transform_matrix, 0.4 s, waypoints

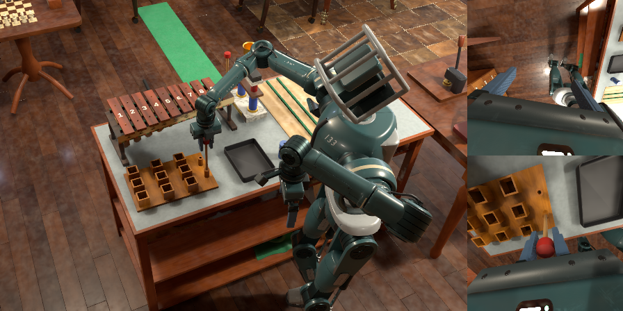R 488 -275 184, 1 0 -100, -96 -29 0, 28. L 292 297 509, 0 0 -100, 0 -100 0, 110. Base. Camera 532 1145 1577, -8 -70 -71, -100 8 2
right matrix: 0.295 -0.956 0.005 0.488 -0.956 -0.295 -0.001 -0.275 0.003 -0.005 -1.000 0.184; gripper: 0.028
left matrix: 1.000 -0.001 0.000 0.292 -0.001 -1.000 0.000 0.297 0.000 0.000 -1.000 0.509; gripper: 0.110
base: 0.000 0.000 0.000

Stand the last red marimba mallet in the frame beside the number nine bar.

right matrix: 0.296 -0.955 0.006 0.488 -0.955 -0.296 -0.001 -0.275 0.003 -0.005 -1.000 0.190; gripper: 0.000
left matrix: 1.000 -0.001 0.001 0.292 -0.001 -1.000 0.000 0.297 0.001 0.000 -1.000 0.509
